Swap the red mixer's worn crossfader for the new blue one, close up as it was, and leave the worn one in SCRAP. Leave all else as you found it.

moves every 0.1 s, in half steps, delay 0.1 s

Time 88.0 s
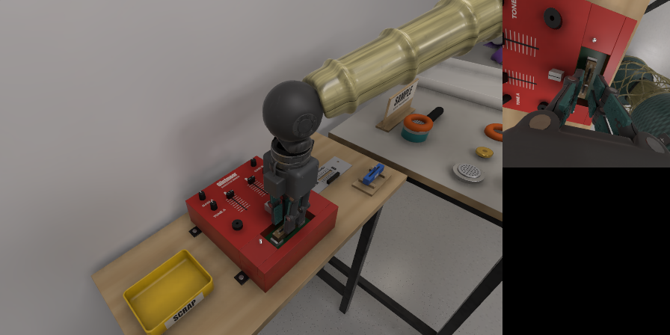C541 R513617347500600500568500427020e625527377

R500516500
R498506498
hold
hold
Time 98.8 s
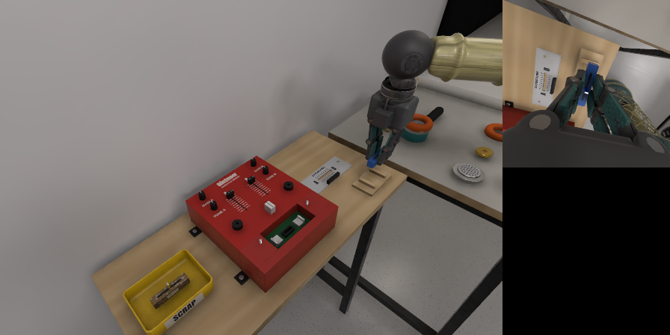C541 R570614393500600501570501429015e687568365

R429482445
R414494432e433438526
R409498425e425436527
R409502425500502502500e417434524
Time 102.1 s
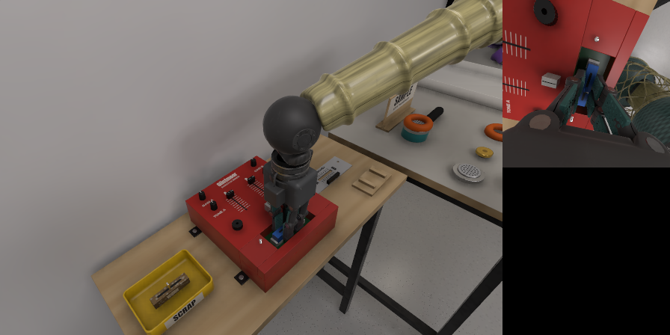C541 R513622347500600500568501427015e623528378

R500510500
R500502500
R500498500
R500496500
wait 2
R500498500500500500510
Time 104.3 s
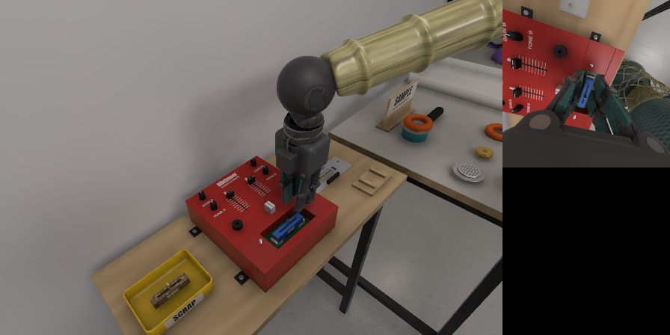C541 R520611358499600500568500427020e637531376

R567500597e577550497
R567500597e571546493
R565502595e563544492
R560506586e553542493
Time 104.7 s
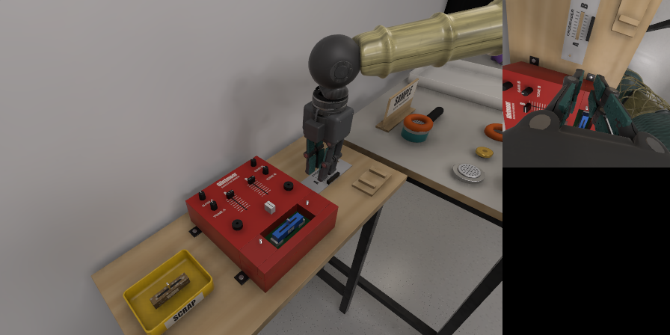C541 R535611379499600499568500427020e655542376

R551516575502502498500e541538496
R534536549
R514554523
R501564506
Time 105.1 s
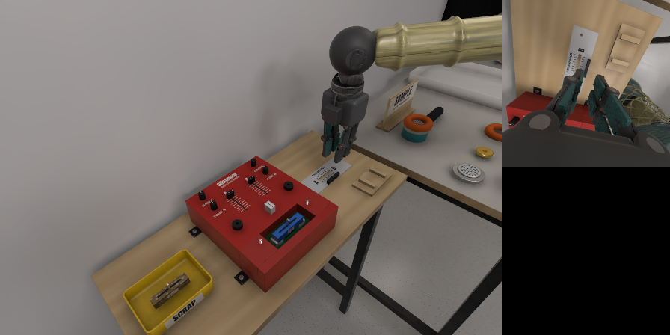C541 R546615395499600499568500426020e664551375

R500562500
R500546498
R500526498e499514506
hold
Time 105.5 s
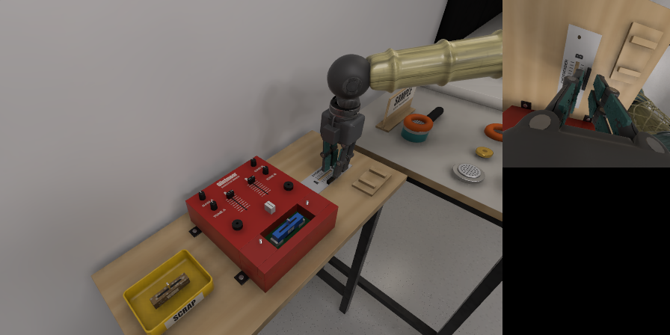C541 R546628396500600500568500426020e664554377

hold
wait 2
R498500500
hold
hold
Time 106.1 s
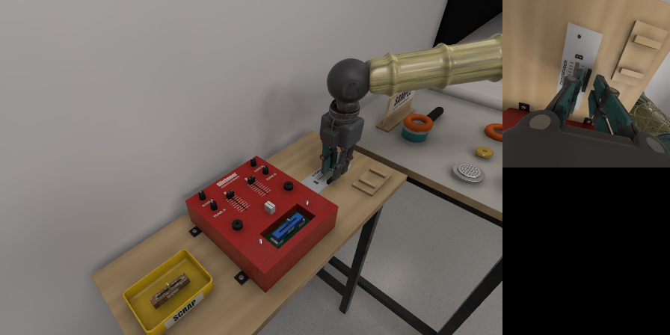C541 R546629396500600500568500426020e664555377

hold
R500506498
R498516500
R498524500
R498524500
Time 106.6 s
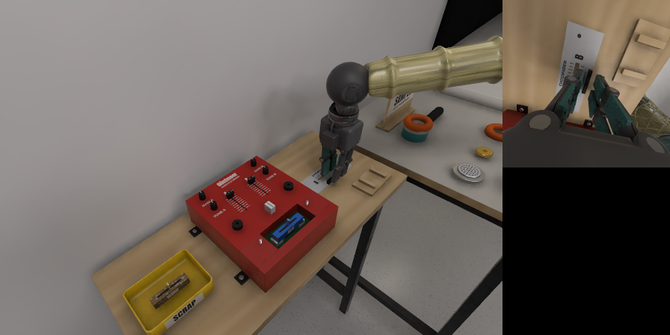C541 R546631396500600500568500426020e664556378

R500516500
R500506500
hold
R500500498500500500480
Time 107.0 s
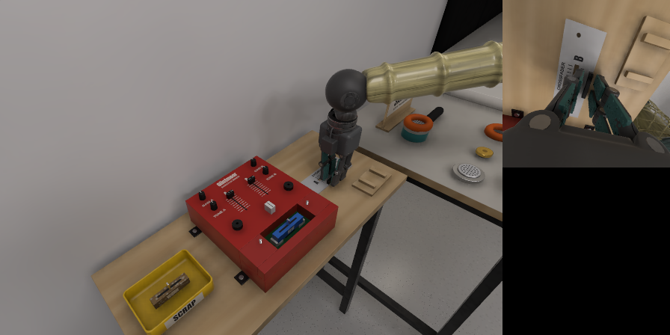C541 R546634396500600500568500426020e663557378

hold
hold
hold
hold
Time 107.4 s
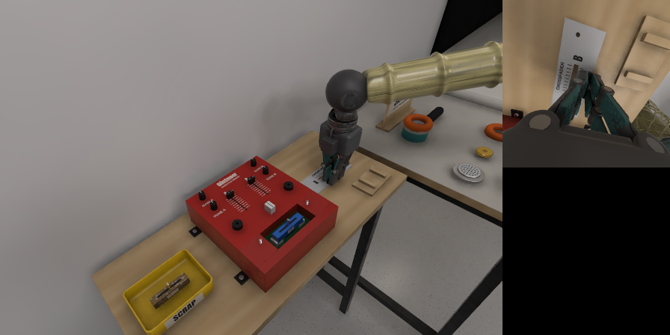C541 R546635396500600500568500426007e663557378

hold
R498482500
R498464500
R498438498e505486490
R500420498e505482488
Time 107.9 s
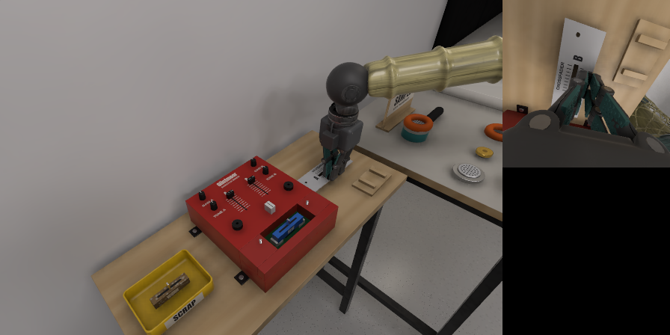C541 R546629396500600500568500426007e664555377

R500412500e503474486
R496416496e497470488
R488438481
R477462462
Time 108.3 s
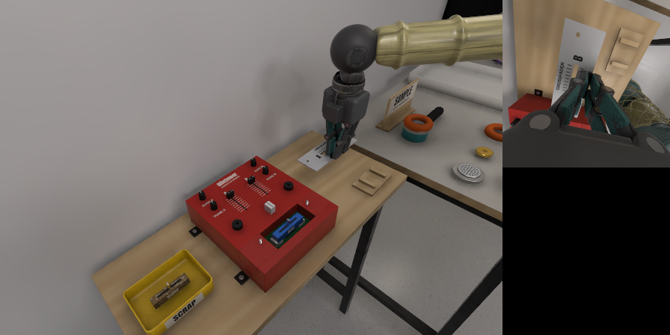C541 R546611395500600500568500426007e665551375

R462484434
R448494409e459464504
R443498396e449462505
R443500396e443458505
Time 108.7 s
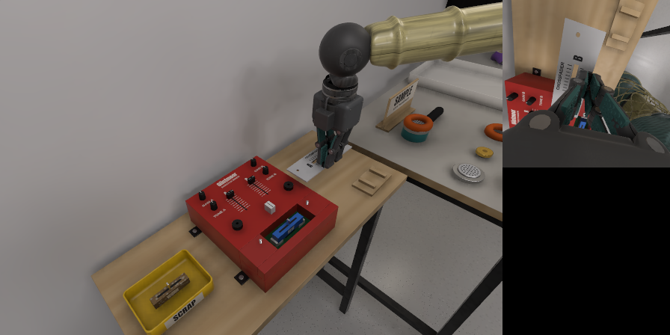C541 R537608379500600501568500426007e658543374

R443500396e436452502
R441500396e430450499
R441500398e424450497
R445502402e424454497
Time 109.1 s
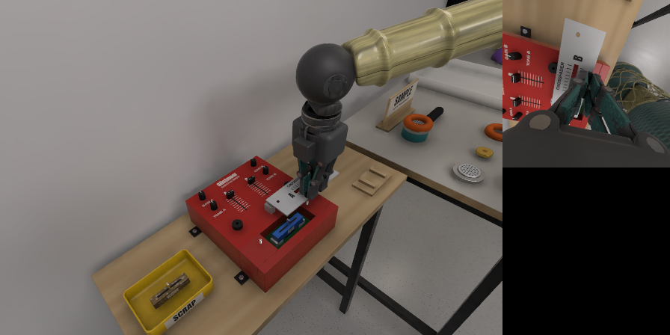C541 R525608357500600501568500427007e644532375

R459512426
R474520451
R488516477
R495508493
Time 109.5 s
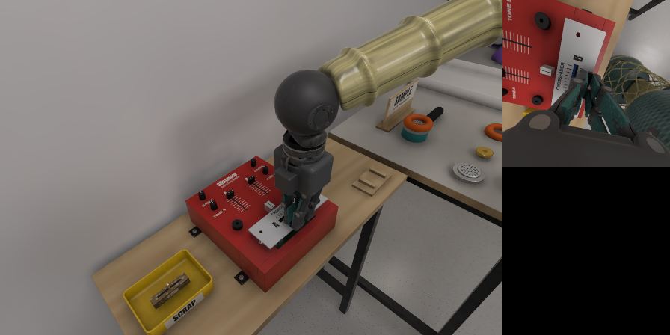C541 R517611343500600501568500427007e630524374

hold
R500500500
hold
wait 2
R500502500
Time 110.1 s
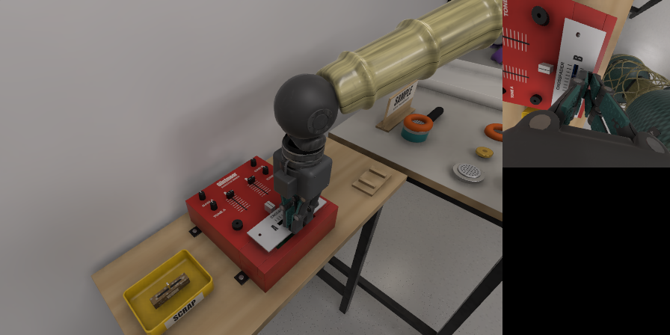C541 R517611342500600500568500427007e629524374

R500506500
R500510500
R500512500
R500510500
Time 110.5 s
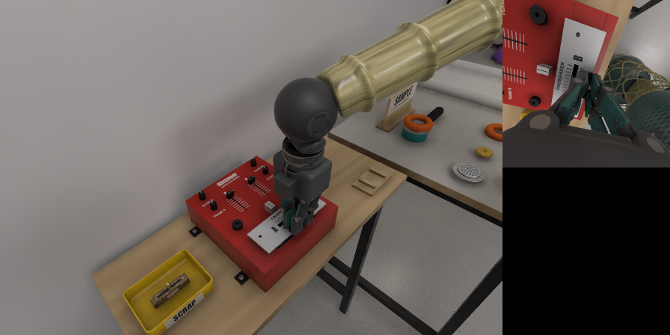C541 R517613342500600500568500427007e629525374

R500506500
R500504500
R498504500
R498502498
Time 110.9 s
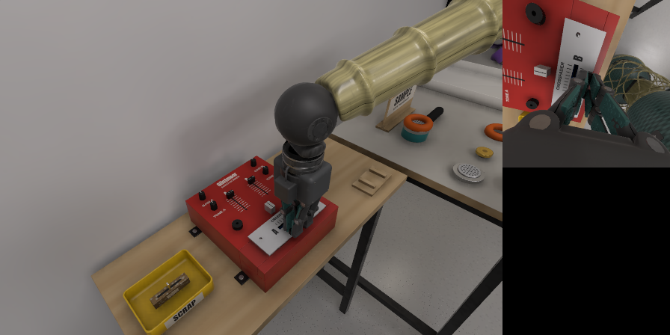C541 R517615342500600500568500427007e628525375

R500500498
R502500500
R502502500
R500506500
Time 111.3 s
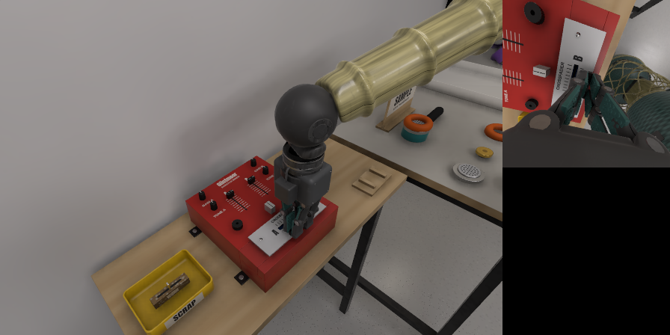C541 R517615342500600500568500427007e628525375

R498508500
R498510500
hold
hold
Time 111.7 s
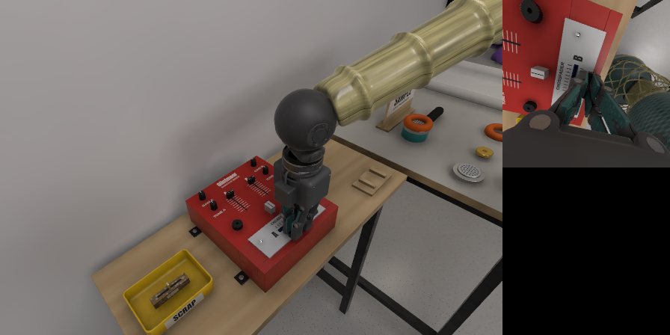C541 R517617343500600500568500427007e628525375

hold
R500500498500500500512
hold
hold
hold
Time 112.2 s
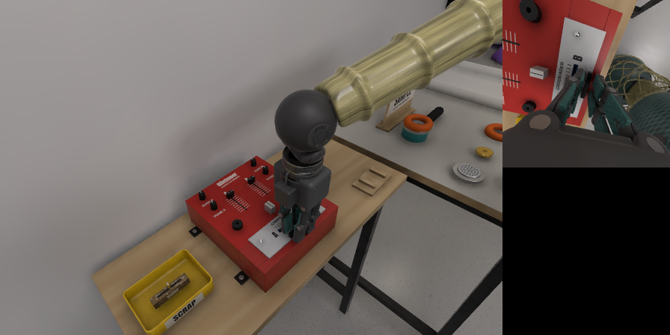C541 R517617342500600500568500427020e628525375

hold
hold
R500484500e504502500
R500472502500496500510e510500497
R499474510500478500500e510508503
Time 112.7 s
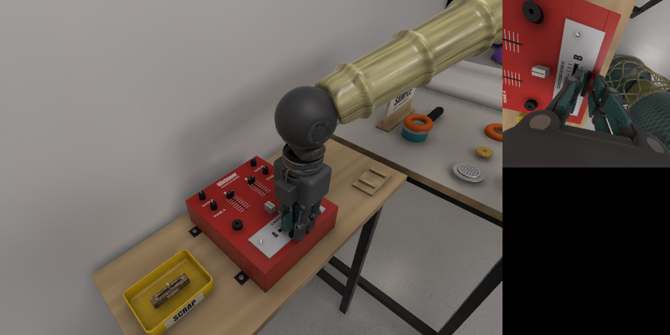C541 R517616342500600500568500427020e628525375

R498482522500458500500e509522511
R497492534500434500500e510538523
R496498542500414500500e509548529
R496500548500406500500e509550529
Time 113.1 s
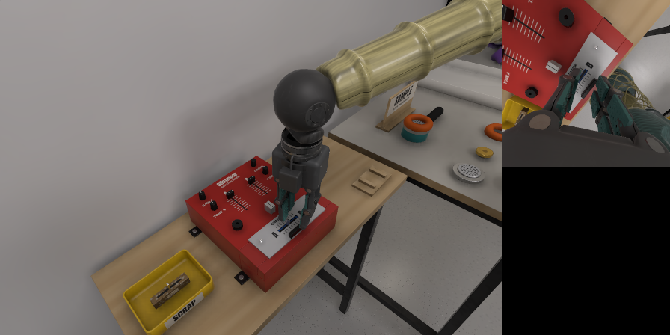C541 R517611348500600500591500458030e631530378

R498500548500404500500e510550527
R498500546500406500500e510546523
R498500544502406500500e506542521
R496500546502406500500e506540519
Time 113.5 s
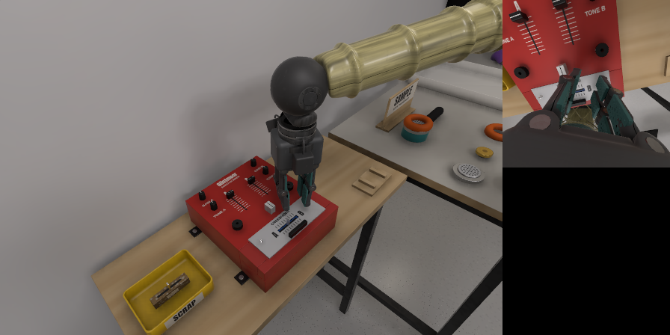C541 R516612359500600499596500528030e633541384

R498500546500408500500e504538516
R498500546500410500500e504538516
R496500540502418500500e503532514
R497500532502430500500e501524510
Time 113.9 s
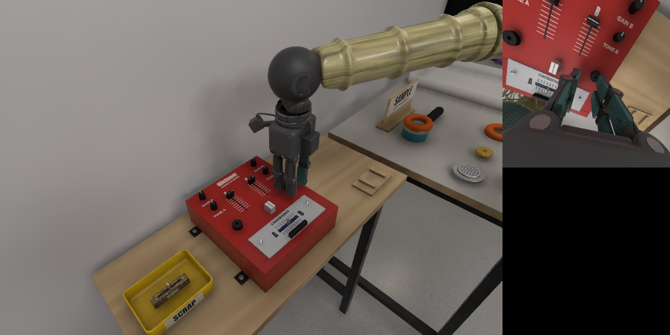C541 R516611369500600499556501583030e634550388

R498500522500454500500
R499500508500480500500
R500500500
hold
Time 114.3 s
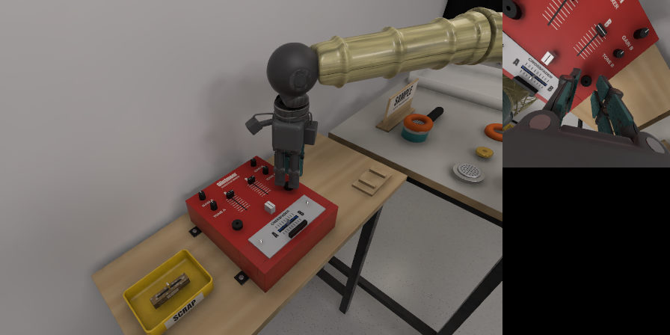C541 R515612373500600500531501595030e635553389

hold
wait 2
R502508498
R504516498
R504524500
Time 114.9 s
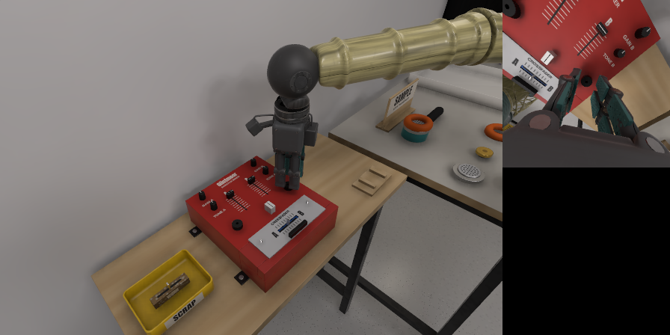C541 R516612373500600500531500595030e635553389

R502528500
R500520500
hold
hold
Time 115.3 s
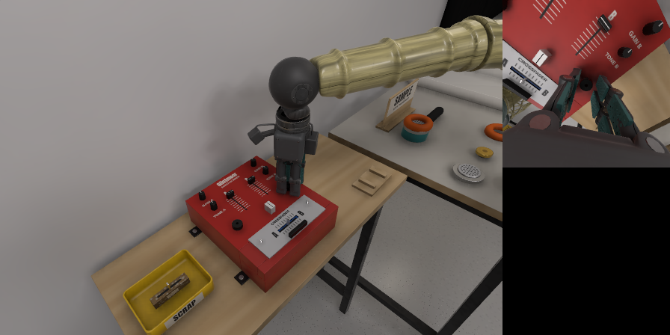C541 R516617373500600500531500595030e635555390

R498500498500500500479
hold
R500500500
hold
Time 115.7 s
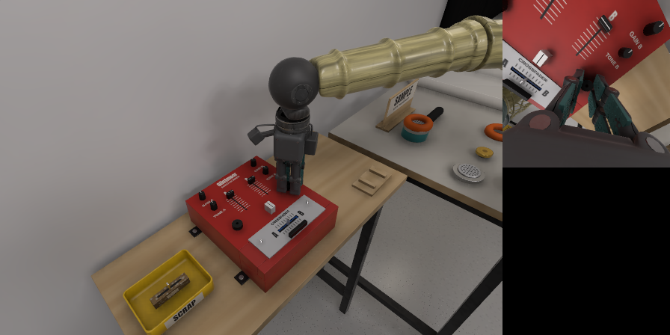C541 R516618373500600500531500595020e635555390

hold
hold
R498486500
R502476496
R514478479e511494493
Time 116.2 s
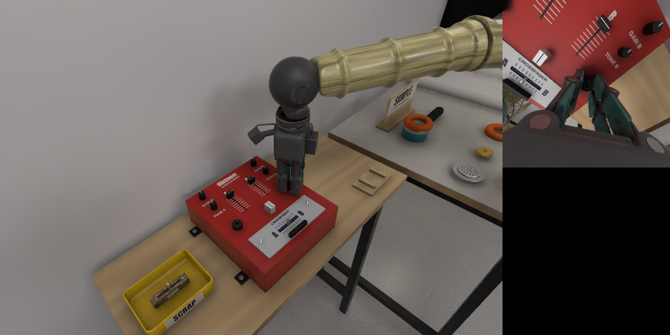C541 R516617373500600500531500595020e635555390

R526490460e521502494
R535496447e527502490
R539498443e529498489
R526498460e519496492
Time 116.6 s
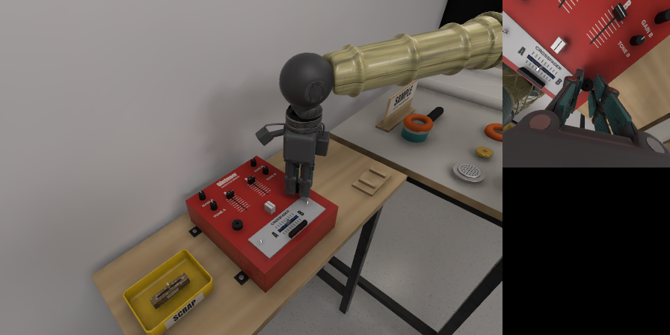C541 R520614367500600500531500595020e640554388

R510500483e506502499
R500508496e500506502
R500512500500502500500
R500512500500522500500
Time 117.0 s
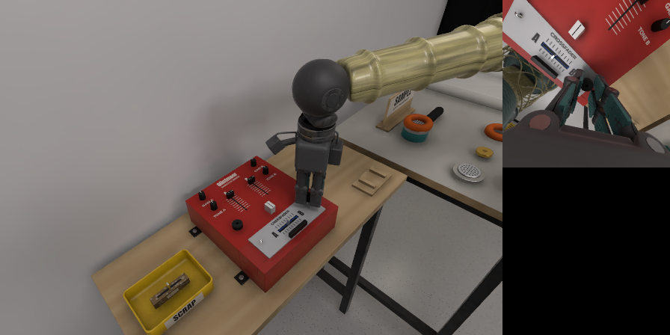C541 R525614360500600500531500595020e642554387

R500510500500544500500
R500506500500554500500
R500502498500552500500e500492496
R500502500500532500500
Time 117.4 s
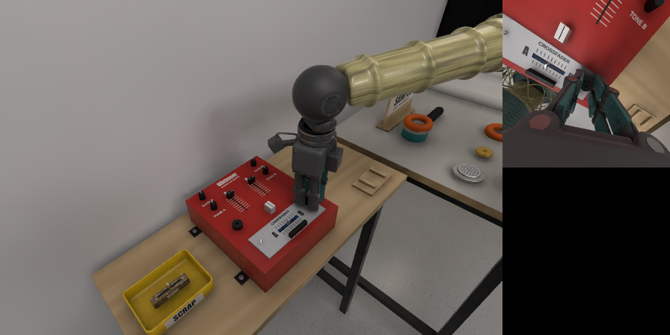C541 R525616360500600500555500583020e642552386

hold
hold
R500502500500544500500
R500502500500588500500e499478490
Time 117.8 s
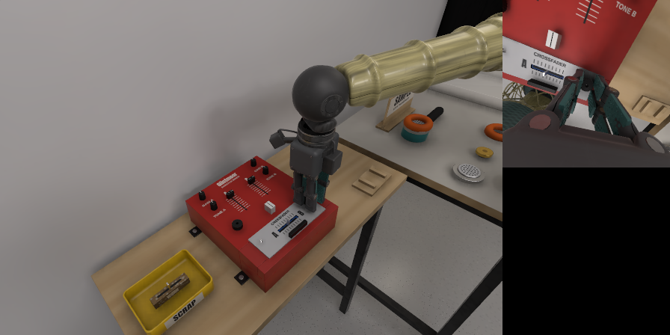C541 R525616360500600500567500575020e642552386

R500502500500602500500
R502502502500604500500e499474488
R502502502500606498500
R504502502500606498500e499472486
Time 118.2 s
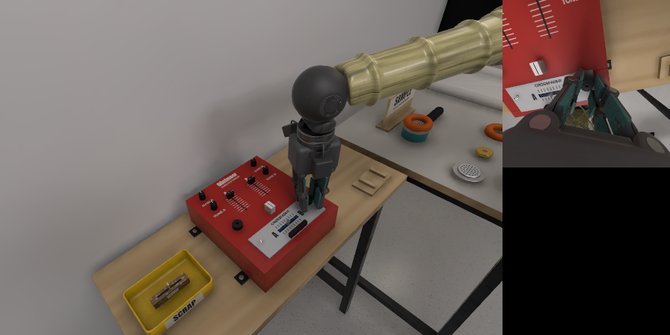C541 R524616360499600500599501513020e642546384

R504502502500606498500
R506502503500604498500e498470484
R506502503500604498500
R506502501500606498500e496466480
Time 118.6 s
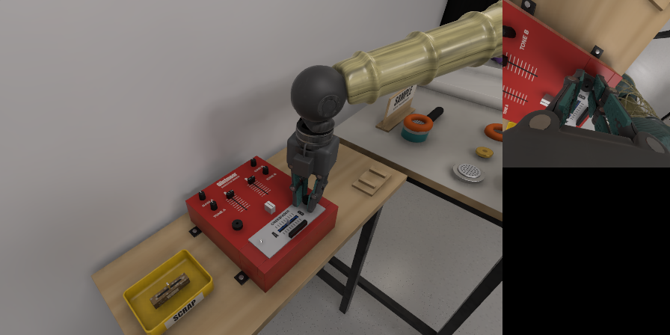C541 R524616360499600500579501439019e642540380

R506502499500606498500
R506502499500606498500e492462477
R506502499500608498500
R504500498498610498500e490458475
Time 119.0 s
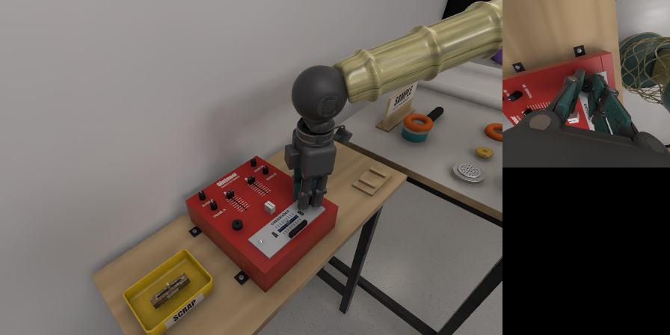C541 R524616360499600500511500401018e641532376

R504500498498610498500
R504500498498610498500e487454469
R504500498498610498500
R504500498498610498500e483450464
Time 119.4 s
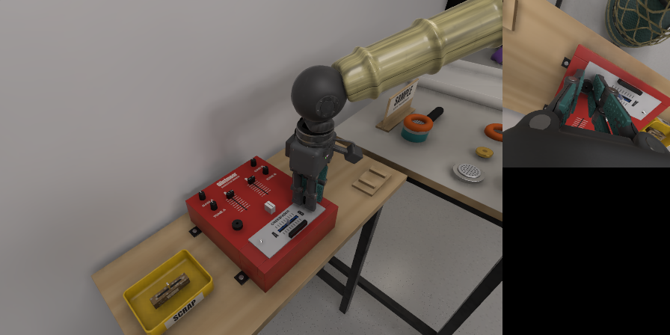C541 R524617361499600500442500418018e639523369

R504500498500610498500e481450462
R504500498500612498500
R504500498500614498500e473440447
R502500498500614498500
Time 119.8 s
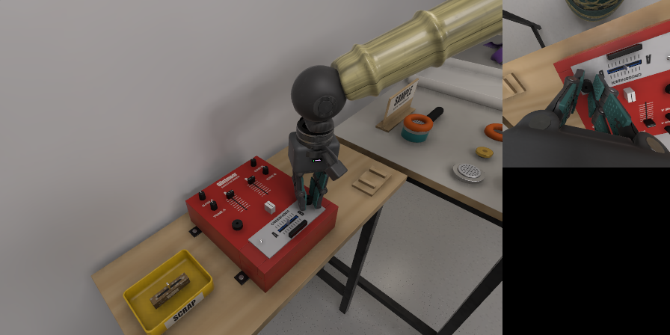C541 R524617360499600500400499498018e635511360

R502500500500614500500e462436436
R502498500500586500500
R502498500500540498500
hold
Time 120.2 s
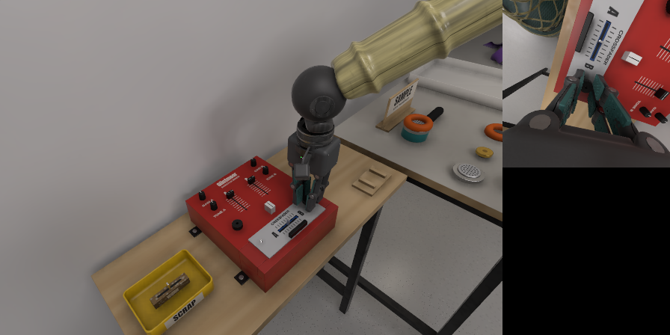C541 R524617360499600500424500565018e628499349

hold
R500500500500500500500
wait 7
R500500500500500500512
hold
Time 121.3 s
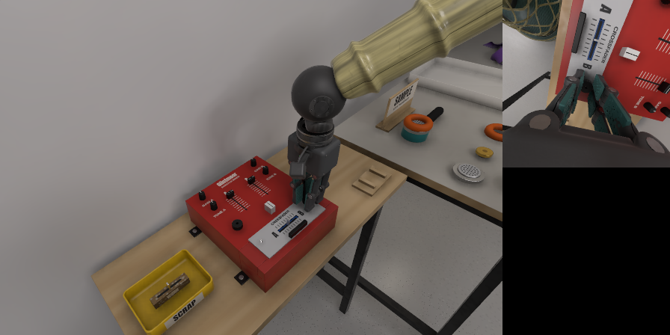C541 R524617360499600500431500572018e628498348

hold
hold
R498500498500498500500
R500500498500466498500
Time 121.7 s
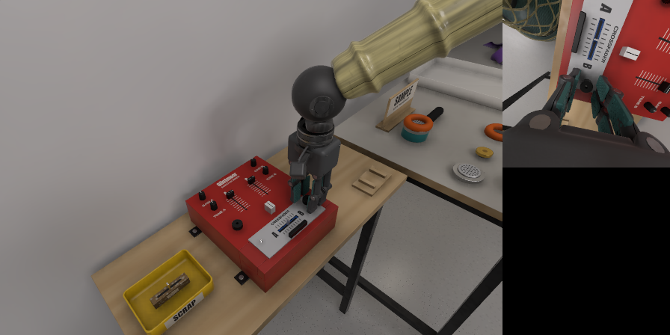C541 R524617360499600500431500572031e628498348

R502498500500420498500e530544547
R502500502500394500500e540564562
R502502500500388500500e535564559
R500500498500388498500
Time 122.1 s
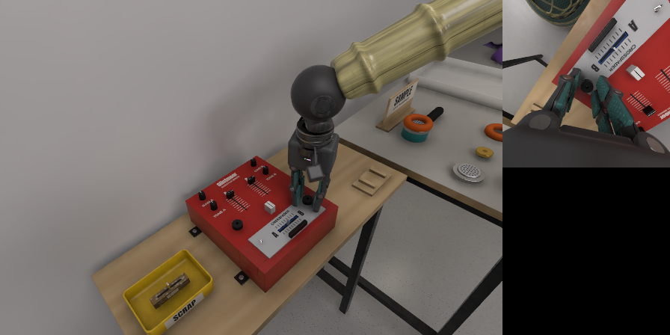C541 R524617360500600500404500530030e633506356

R498498498500388498500e522558548
R498500498500388500500
R500502500498390500500e518554542
R500500498500392500500
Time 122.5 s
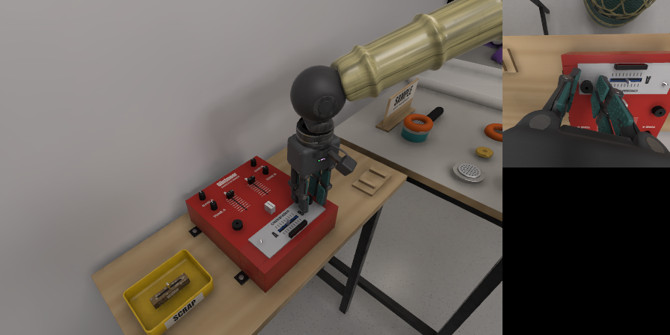C541 R524616360500600500410500457030e638519366

R498500498500394500500e511546533
R500500498500394500500
R500500500500394500500e508544527
R500500500500392500500
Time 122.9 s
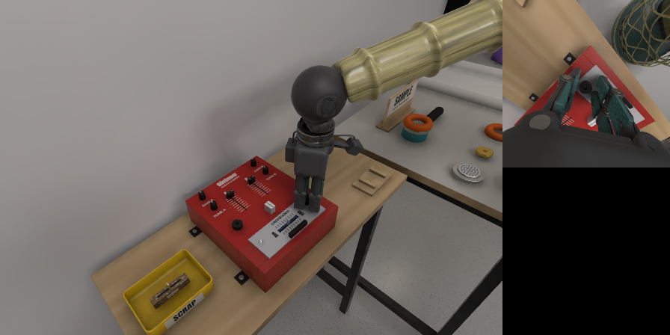C541 R524616360500600500479500402030e640529374

R500500500500392500500e504540522
R500500498500392498500
R498500498500394500500e502538522
R498500498500394500500
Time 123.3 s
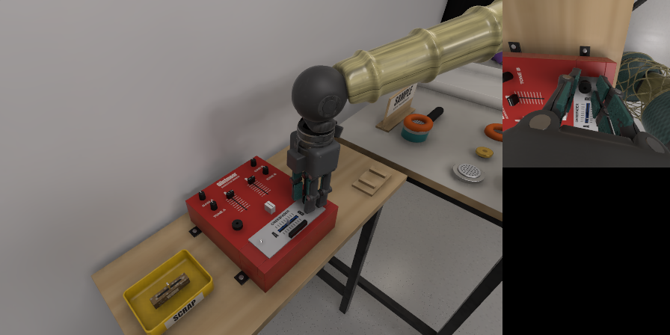C541 R525616360500600500557500418030e641537378

R500502500500394500500e502534518
R500500500500396500500
R500500500500398500500e503532514
R500500498500398500500
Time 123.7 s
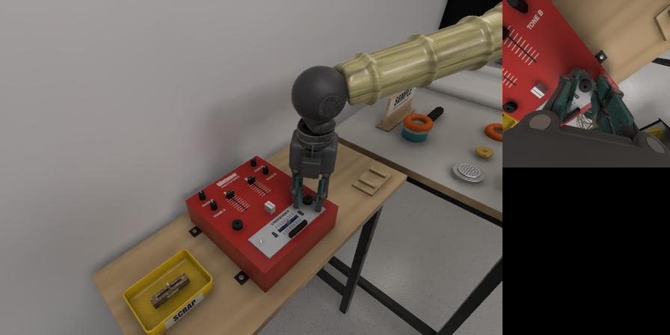C541 R525616360500600500599500484030e642544382

R500500498500398500500e499528514
R500498498500398500500
R498500500500398500500e499526512
R500500500500420500478
